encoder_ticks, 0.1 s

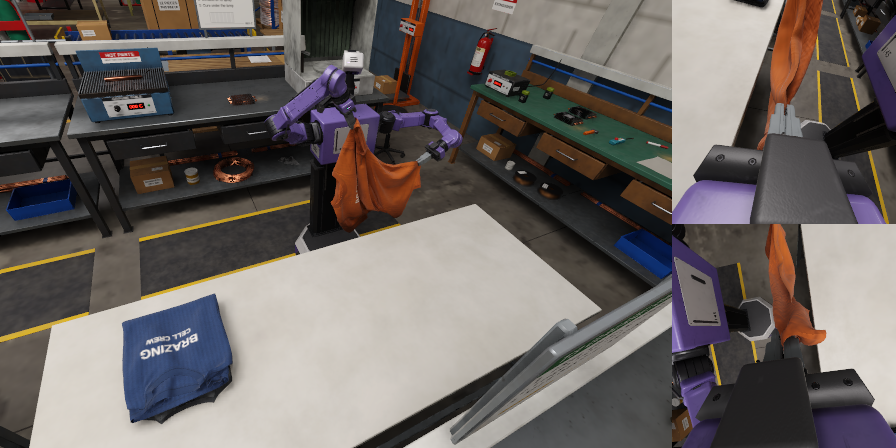R joints 128 45 105 81 10 -141 25, 414 -167 1343, 0 47 -88, 100 1 0, 7. L joints 80 90 108 114 127 83 85, 422 241 1091, 3 -89 -46, -100 -3 0, 3. Torso joints 728. Base. Camera 1482 -787 1909, -65 36 -67, 43 90 7
3505,2558,3239,2967,2167,444,2330,7,2954,3071,3272,3347,3490,2993,3013,3,728,0,0,2048

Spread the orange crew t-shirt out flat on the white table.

3529,2498,3231,2924,2166,451,2344,8,2907,3070,3216,3361,3565,2902,2946,0,728,0,0,2048
